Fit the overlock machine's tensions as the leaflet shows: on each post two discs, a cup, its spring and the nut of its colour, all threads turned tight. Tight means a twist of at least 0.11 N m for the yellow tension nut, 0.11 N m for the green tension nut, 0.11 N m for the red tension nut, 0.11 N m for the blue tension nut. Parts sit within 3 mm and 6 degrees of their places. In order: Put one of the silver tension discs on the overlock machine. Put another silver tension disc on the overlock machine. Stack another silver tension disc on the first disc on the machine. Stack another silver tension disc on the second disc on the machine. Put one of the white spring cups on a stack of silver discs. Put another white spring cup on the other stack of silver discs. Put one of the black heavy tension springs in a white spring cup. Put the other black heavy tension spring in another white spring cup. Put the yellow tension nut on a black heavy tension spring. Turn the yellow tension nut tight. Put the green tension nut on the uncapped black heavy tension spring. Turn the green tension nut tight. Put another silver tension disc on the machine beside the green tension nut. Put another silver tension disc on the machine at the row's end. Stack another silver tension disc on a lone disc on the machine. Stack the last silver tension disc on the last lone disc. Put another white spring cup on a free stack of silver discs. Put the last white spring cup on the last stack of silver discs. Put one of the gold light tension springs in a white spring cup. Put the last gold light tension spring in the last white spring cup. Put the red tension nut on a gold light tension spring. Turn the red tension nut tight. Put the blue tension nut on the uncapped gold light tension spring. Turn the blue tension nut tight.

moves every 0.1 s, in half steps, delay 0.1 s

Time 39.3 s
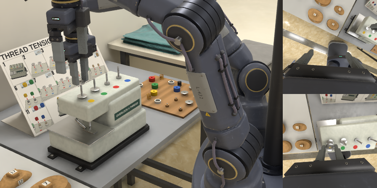C526 R450640568500600500560500580029e526575586 L458596496500600500528500596110e522563460

R504506501
R502508501
R502510501
R502512501
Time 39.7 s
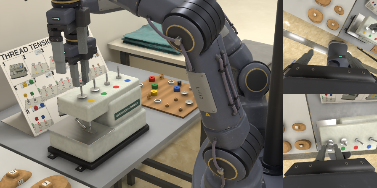C526 R450642568500600500560500580029e526575586 L458596496500600500528500596110e522563460

R502510501
R502510501
R502510501
R502510501
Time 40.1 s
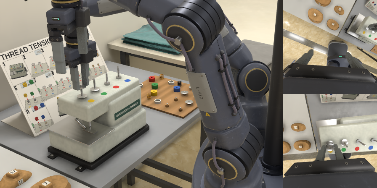C526 R450644568500600500560500580029e526575586 L458596496500600500528500596110e522563460

R503510499
R503510499
R502510501
R502510501
